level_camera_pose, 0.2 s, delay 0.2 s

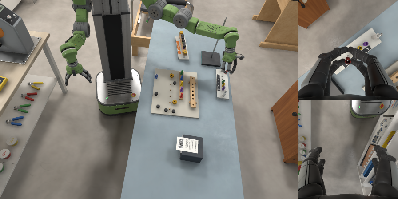R -402 1081 901, 0 100 0, 98 0 18, 126, tips 18 -74 147, 18 74 147, -18 74 147, -18 -74 147. L 575 1026 973, 24 94 -25, -72 0 -69, 0, tips 18 6 146, 18 -7 146, -18 -14 146, -18 14 147. Base. Camera 1143, 4 82 58, 100 -5 0
R400770475500600500598500518126t500500500i500500500m500500500r500500500 L644757493524594475428500431000t500500500i500500500m500500500r500500500 B500500500

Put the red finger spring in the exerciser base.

L643768493524594475428500431000t500497499i500504498m500505498r500495498
